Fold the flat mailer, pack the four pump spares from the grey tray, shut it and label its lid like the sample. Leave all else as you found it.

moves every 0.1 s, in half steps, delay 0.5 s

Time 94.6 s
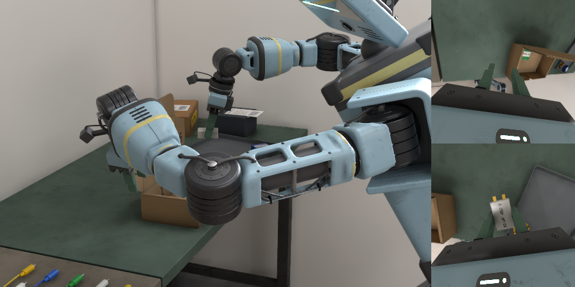C518 R492645722474596501504499600035e583589739 L457636605509589544534456583036e499608522

R465502385498518501500e427492428
R459512387498518501500
R462524399500518500500
R472554431501512502500 L500496500500500500500
R485586471 L500500500
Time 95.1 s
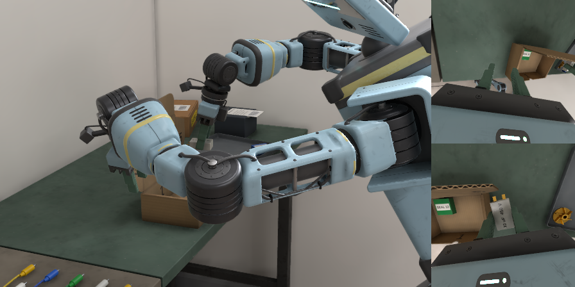C518 R488643689475597506521499598035e568586729 L457636605509589544534456583036e499608522

R494592495e493544490
R500576500e496532493
R500554500
R501536502
R501518502
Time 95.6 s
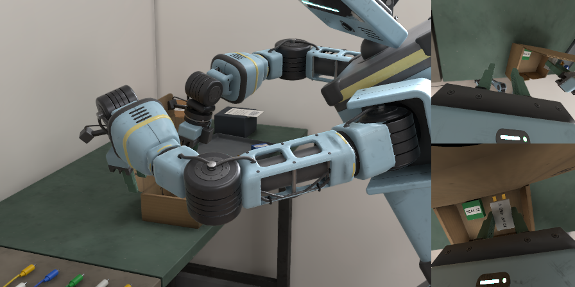C518 R479652665476597509535500594035e551589710 L457636605509589544534456583036e499608523

hold
R500500500
L500500500
R500500500500500500512
hold
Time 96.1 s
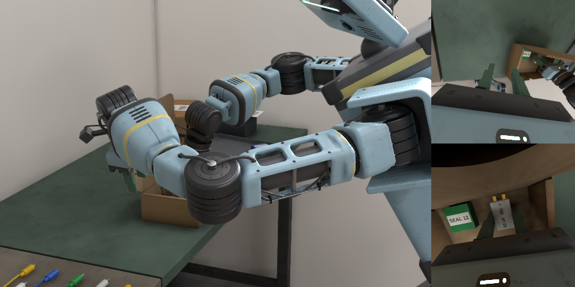C518 R478667665475597509535500594035e549598708 L457636605509589544534456583036e499608523

hold
hold
R502490499
R504446499
R507400502500500500523
R515388523500496500500e519440530
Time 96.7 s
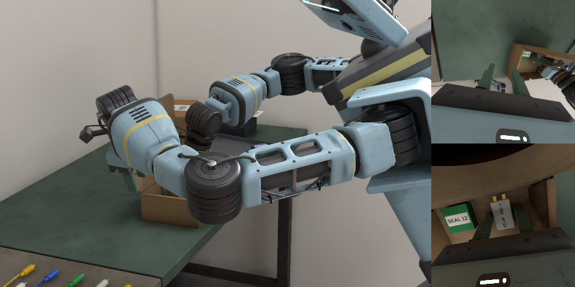C518 R478668665475596509535500594047e550598708 L457636605509589544534456583036e499608523

R525408549499490498500e537446550
R533444586499486498500e553468568
R542476609500482500500e572490583
R552498616500480500500e586504588
R560502614500480500500e592508581
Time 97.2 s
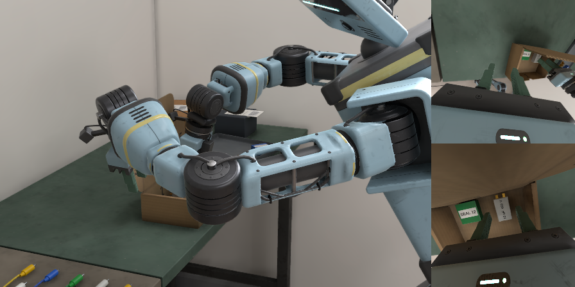C518 R479654665475596509534500594060e550593710 L457636605509589544534456583036e499608523

R568510612499480498500e598508573
R569510607499480498500
R571510608500480500500
R571514607500480500500
R559516602500482500500
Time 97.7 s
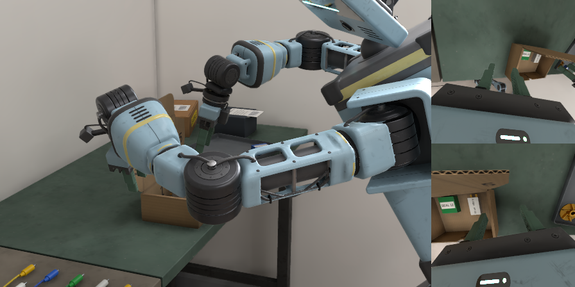C518 R491644691474596505520500598070e567586728 L457636605509589544534456583036e499608523

R547522590499484498500e566510520
R531528577499486498500e550506513
R517526560500488500500
R508518533
R501506512
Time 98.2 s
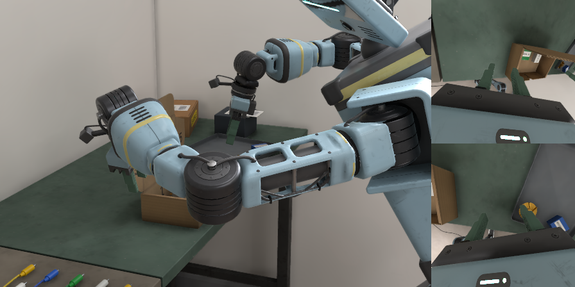C518 R510647720473596500501500600070e594590744 L457636605509589544534456583036e499608523

hold
hold
hold
R500532500
R498564499
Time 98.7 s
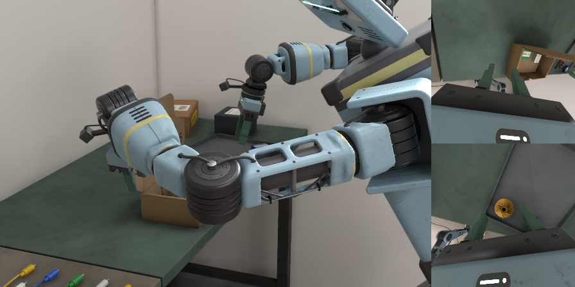C518 R516653735474597497491500600070e606592748 L457636605509589544534456583036e499608523

R498570501
R498554501
R500540500
R502528499
R500514500
hold
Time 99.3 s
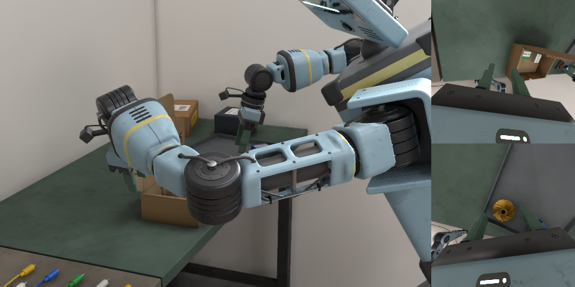C518 R515661735474597498491500600070e605595748 L457636605509589544534456583036e499608523

hold
R500502500500500500479
hold
hold
hold
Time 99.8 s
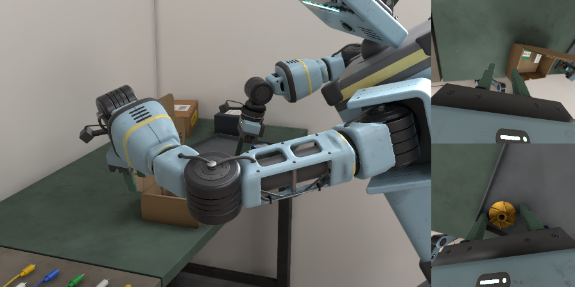C518 R515669735474597498491500600070e604598747 L457636605509589544534456583036e499608523

hold
R500502500500498500491
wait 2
R499468496
R497434488500502500500e502472501
R487412462500506500500e487464498
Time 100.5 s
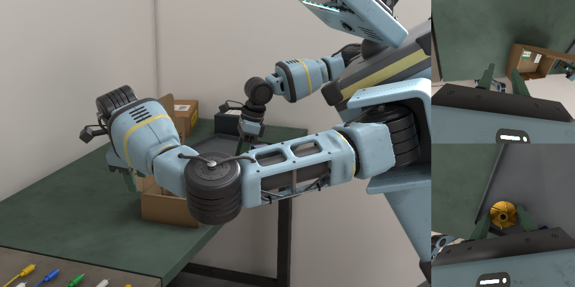C518 R515669735474597498492499600057e604598747 L457636605509589544534456583036e499608523

R480414431500510500500e473466493
R474424410500512500500e457470488
R469438401500514500500e443472481
R467464393499516498500e430478474
R463482386500516500500e417486466
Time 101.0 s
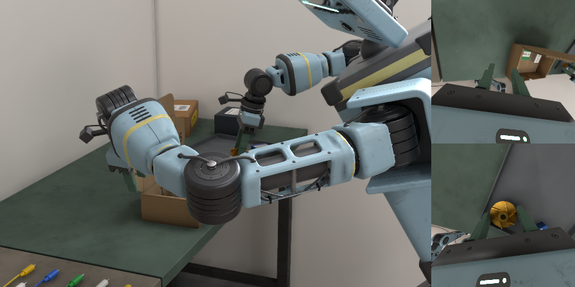C518 R515660733474596498492499600057e604596747 L457636605509590544534456583036e499608523

R462492384500514500500e412486457
R464494383500514500500
R462492384501516502500
R463502386500516500500
R458500385500514500500e416492425
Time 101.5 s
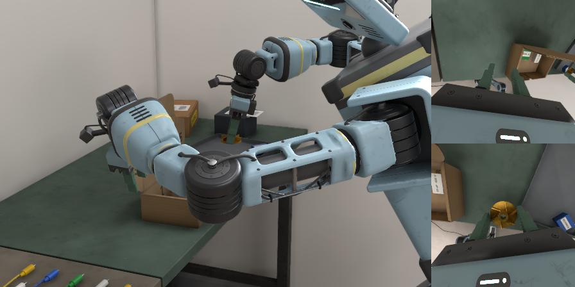C518 R508645711474597501503500600057e592588743 L457636605509590544534456583036e499608523

R460502385500514500500e419488415
R460500385501516502500
R461504386501516502500
R459510389498514501500
R464526398498512501500e449514402
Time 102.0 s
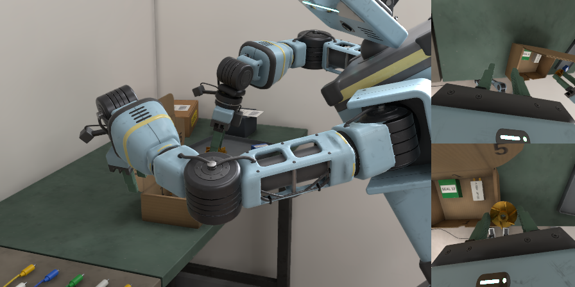C518 R496644676475597505519500598057e568586729 L457636605509590544534456583036e499608523

R476558432501508502500e468528432
R490586472e484546467
R499590496e496552493
R501574502e499540498
R500554500e498528494
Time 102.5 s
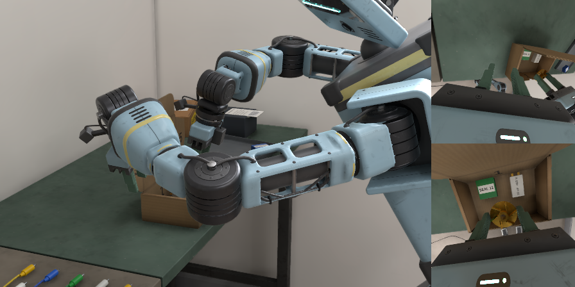C518 R485646646476597508532500595057e548586704 L457636605509590544534456583036e499608523

R500536500e498518494
R501520502
R501506502
hold
hold
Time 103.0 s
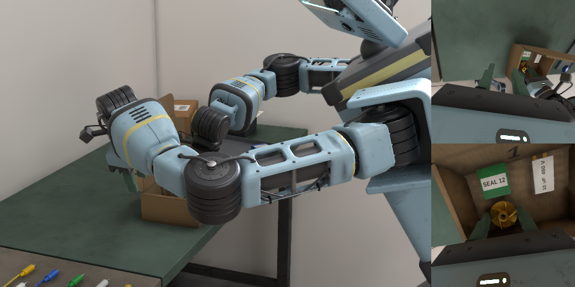C518 R483664640476597509534500594057e543596694 L457636605509590544534456583036e499608523

R500502500500500500512
hold
hold
hold
R502474499
R504426499
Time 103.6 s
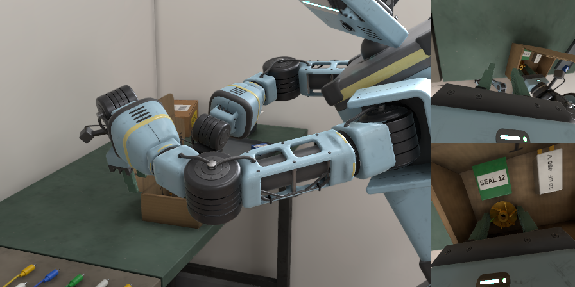C518 R483669640475596509534500594057e543598694 L457636605509589544534456583036e499608523

R509394510500502500492e508436521
R517394530499506498500
R526422559501512498500
R534462590502518499500
R541486611500522500500e550488587
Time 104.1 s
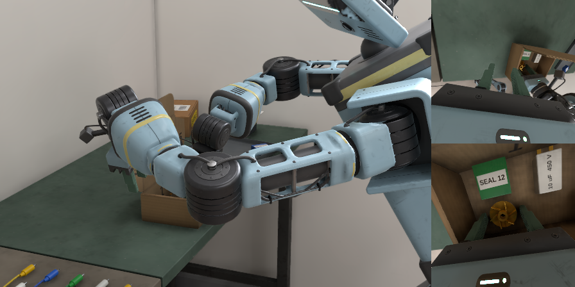C518 R483667640475596509534500594069e543598694 L457636605509589544534456583036e499608523

R542494617500522500500e559490589
R542494615500522500500e564494584
R541496613499522498500e565494575
R541496613499522498500
R543500612502522499500
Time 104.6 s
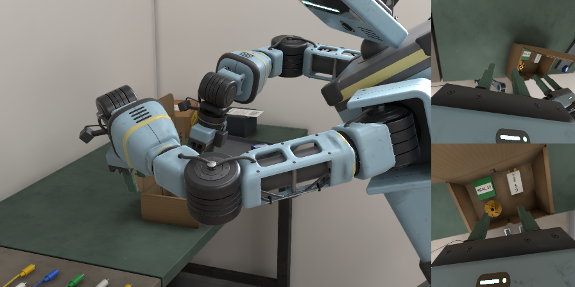C518 R489645651476596511542500591061e549585706 L457636605509589544534456583036e499608523

R547506613502522499500
R547506613500522500500e581506556
R547506613500522500500e581502549
R547504611500522500500
R547506611499522498500
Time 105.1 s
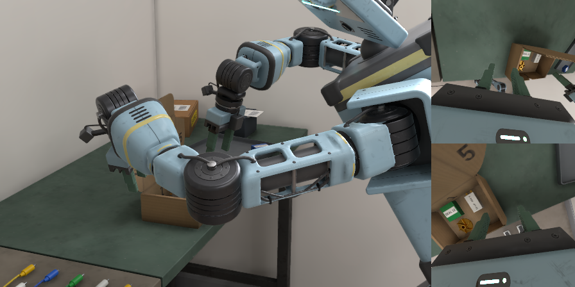C518 R499644679479597515558500581061e567583728 L457636605509589544534456583036e499608523

R547506613500524500500
R547506613502524499500e574508524
R547506611502522499500e568504518
R541510607500520500500e562508513
R537518600500520500500e548512509
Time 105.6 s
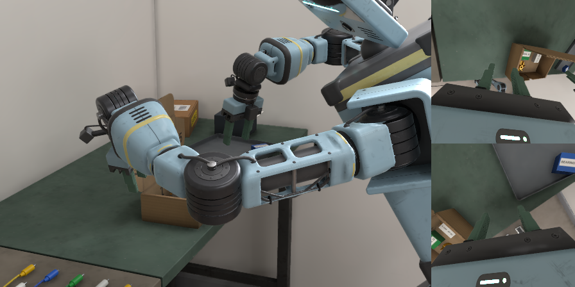C518 R513645713482597519575500566061e589586742 L457636605509589544534456583036e499608523

R528524581502518499500
R517528566502514499500
R508522543500508500500
R503510518500504500500
R501502502
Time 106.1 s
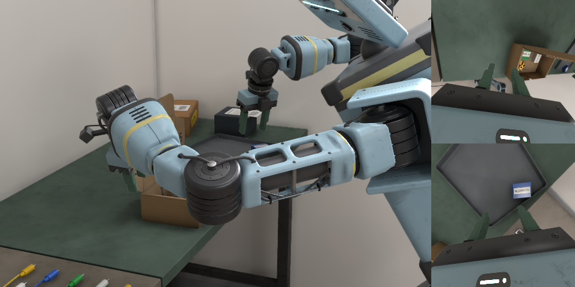C518 R526647743487597522587500549061e608588748 L457636605509589544534456583036e499608523

hold
hold
R502530499
R503558497
R504564499
